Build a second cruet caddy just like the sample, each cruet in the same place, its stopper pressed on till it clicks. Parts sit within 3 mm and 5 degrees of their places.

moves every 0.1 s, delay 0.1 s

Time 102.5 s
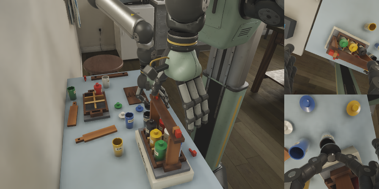C534 R503629425506600499600494493011t500484644i523578645m500513646r477578645e452530474 L516573349501600500442500582126t500576645i523426647m500426647r477426647e584479329

R499502501
R498504501
R498505501
R498505501
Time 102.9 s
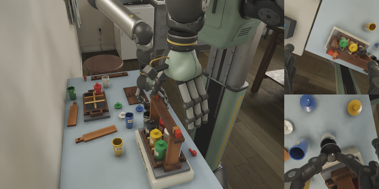C534 R502631425506600499600494493011t500484644i523578645m500513646r477578645e453531474 L516573349501600500442500582126t500576645i523426647m500426647r477426647e584479329

R498504501499500499500
R499504501
R500505501
R501505501
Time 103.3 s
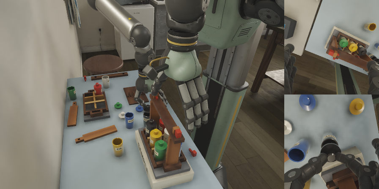C534 R502633425507600499600493493011t500484644i523578645m500513646r477578645e452533476 L516573349501600500442500582126t500576645i523426647m500426647r477426647e584479329

R501505501
R501505501
R500505501
R500505502
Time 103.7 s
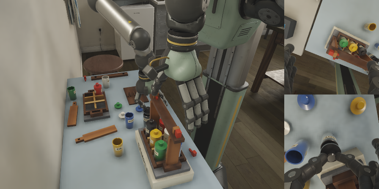C534 R502636425507600498600493493011t500484644i523578645m500513646r477578645e453535475 L516573349501600500442500582126t500576645i523426647m500426647r477426647e584479329

R500505502
R500505501
R501504501
R501504501e501501498
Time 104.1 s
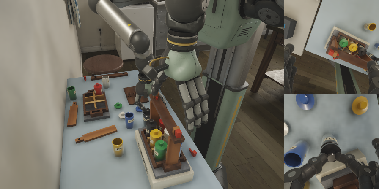C534 R502638425507600499600493493011t500484644i523578645m500513646r477578645e453536475 L516573349501600500442500582126t500576645i523426647m500426647r477426647e584479329

R501505501e501501498
R500505501
R500505502
R501505502
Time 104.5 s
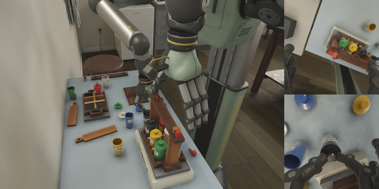C534 R501640425506600498600493493011t500484644i523578645m500513646r477578645e453536475 L516573349500600500442500582126t500576645i523426647m500426647r477426647e584479329

hold
R501499501
hold
hold
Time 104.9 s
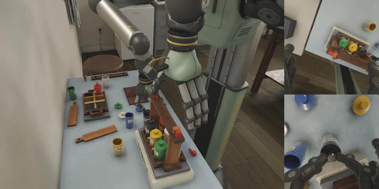C534 R502639425507600498600493493011t500484644i523578645m500513646r477578645e453537475 L516573349501600500442500582126t500576645i523426647m500426647r477426647e584479329

R500500501
hold
hold
R501494501
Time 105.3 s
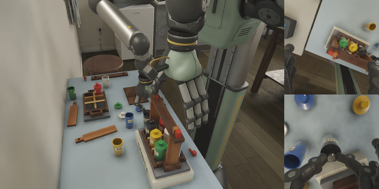C534 R502639425507600498600493493011t500484644i523578645m500513646r477578645e453536475 L516573349500600500442500582126t500576645i523426647m500426647r477426647e584479329

R501486501
R498472501
R495459503
R486450506e493463515 Le498500500
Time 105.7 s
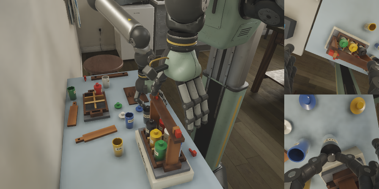C534 R500628425507600498600493493011t500484644i523578645m500513646r477578645e452529477 L516573349501600500442500582126t500576645i523426647m500426647r477426647e584479329

R475448509501502500500e494449521
R461456512501508500500e494454533
R452467515501514500500e494471542
R445477518500518500500e495485547
